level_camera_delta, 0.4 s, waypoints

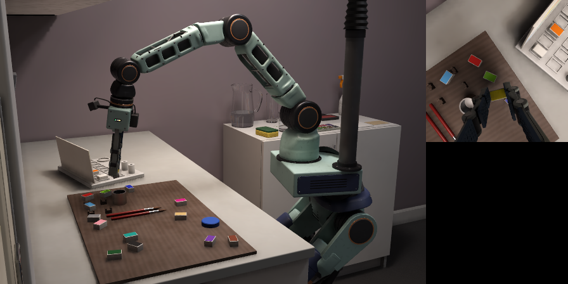R -288 386 1290, -17 98 5, -7 -6 100, 29. Base. Camera 482, 0 24 97, 100 1 0

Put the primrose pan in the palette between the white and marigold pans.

R483499572505555514490 B501500500
